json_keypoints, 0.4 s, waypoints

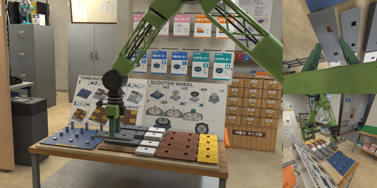R 870 5 78, 0 0 -100, 2 -100 0, 55. Base. Camera 491 1097 478, 23 -95 -19, -97 -24 3
{"arm": {"points": [870.0, 5.2, 197.6, 869.2, 42.8, 77.7, 870.4, -32.2, 77.6]}, "base": [0.0, 0.0, 0.000]}

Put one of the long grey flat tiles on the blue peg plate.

{"arm": {"points": [985.8, -75.0, 218.2, 985.1, -42.0, 98.2, 986.1, -107.6, 98.1]}, "base": [-0.1, 0.0, 0.000]}
